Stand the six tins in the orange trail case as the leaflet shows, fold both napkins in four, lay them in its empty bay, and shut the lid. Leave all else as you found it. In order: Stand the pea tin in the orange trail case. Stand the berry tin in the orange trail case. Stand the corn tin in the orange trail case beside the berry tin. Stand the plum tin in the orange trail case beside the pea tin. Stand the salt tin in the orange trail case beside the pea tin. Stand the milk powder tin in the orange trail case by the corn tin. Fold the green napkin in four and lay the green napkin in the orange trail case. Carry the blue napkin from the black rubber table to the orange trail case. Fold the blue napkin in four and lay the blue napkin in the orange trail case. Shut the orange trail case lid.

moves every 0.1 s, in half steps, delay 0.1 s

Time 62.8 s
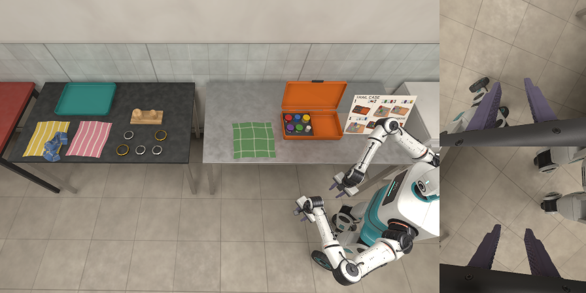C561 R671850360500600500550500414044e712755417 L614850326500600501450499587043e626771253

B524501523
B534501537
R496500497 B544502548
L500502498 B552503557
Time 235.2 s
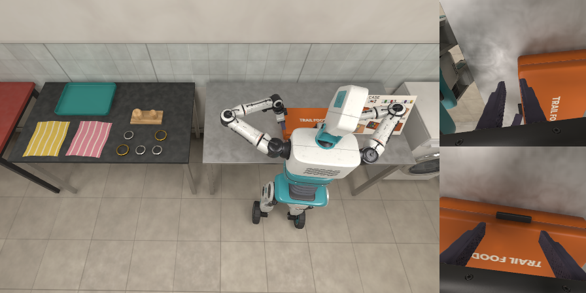C561 R670849469501595530400500502100e742766447 L608836470537593493501507600026e512780449

R498430534473500500500
R500446525479500500500
R499464517487500500500
R501484508494500500500
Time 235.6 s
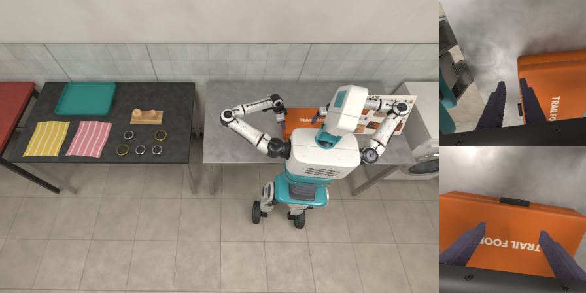C561 R670834477500599511400500502100e741761446 L608836470537593493501507600026e512780449

R501496502
hold
hold
hold
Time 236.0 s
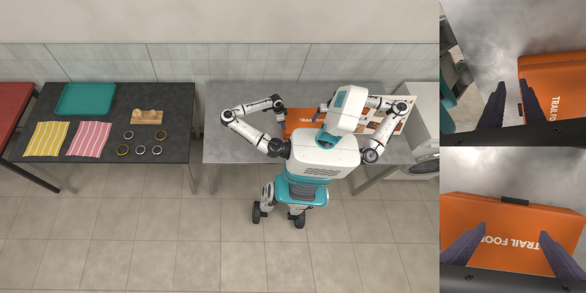C561 R670832478500600508400500502100e740760446 L608836470537593493501507600026e512780449

hold
hold
hold
hold
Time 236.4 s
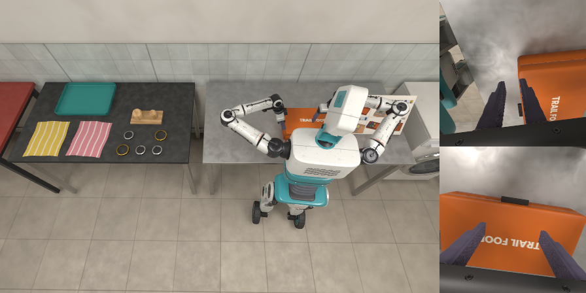C561 R670832478500600508400500502100e740760446 L608836470537593493501507600026e512780449

hold
hold
hold
hold
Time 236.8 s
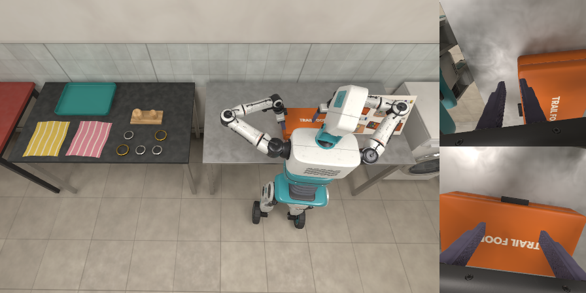C561 R670832478500600508400500502100e740760446 L608836470537593493501507600026e512780449

done
